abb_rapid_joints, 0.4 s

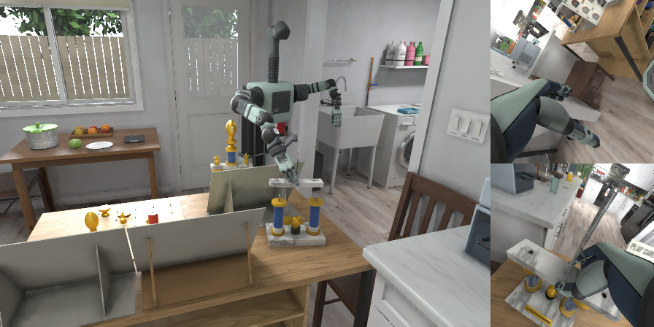R joints 98 48 65 48 35 -9 -36, 684 -450 1029, 24 37 -90, 82 -57 -1, 23, tips 12 15 104, 13 63 105, 5 38 53, -8 36 47. L joints 98 132 100 136 72 -27 -117, 217 400 1048, 1 1 -100, -77 64 0, 81, tips 13 10 103, 18 -89 104, 3 -90 105, -11 -90 102. Torso joints 812. Base. Camera 1448 -1295 1507, -74 58 -34, 61 79 1
T_ROB_R: MoveAbsJ [98.2,48.1,65.2,47.8,35.5,-9.5,-36.0], vmax, fine, tool0;
T_ROB_R: g_MoveTo 22.7;
T_ROB_R: Set_thumb [12.5,14.9,104.4];
T_ROB_R: Set_index [12.6,62.7,105.2];
T_ROB_R: Set_middle [5.3,37.6,53.1];
T_ROB_R: Set_ring [-8.5,35.8,46.6];
T_ROB_L: MoveAbsJ [98.1,132.2,99.9,135.8,72.2,-27.2,-117.4], vmax, fine, tool0;
T_ROB_L: g_MoveTo 80.6;
T_ROB_L: Set_thumb [12.6,10.3,103.3];
T_ROB_L: Set_index [17.7,-89.0,104.3];
T_ROB_L: Set_middle [3.4,-89.5,105.3];
T_ROB_L: Set_ring [-10.6,-90.1,102.1];
Set_torso [811.9];
Set_base [0.0,0.0,0.0];

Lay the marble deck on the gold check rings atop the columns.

T_ROB_R: MoveAbsJ [92.7,38.7,62.9,29.2,32.0,-19.2,-36.5], vmax, fine, tool0;
T_ROB_R: g_MoveTo 7.6;
T_ROB_R: Set_thumb [16.6,49.1,92.3];
T_ROB_R: Set_index [18.1,28.4,91.2];
T_ROB_R: Set_middle [5.4,37.6,53.0];
T_ROB_R: Set_ring [-8.4,35.9,46.5];
T_ROB_L: MoveAbsJ [98.2,132.7,100.0,136.0,72.3,-27.5,-117.7], vmax, fine, tool0;
Set_base [-0.1,-0.2,0.0];
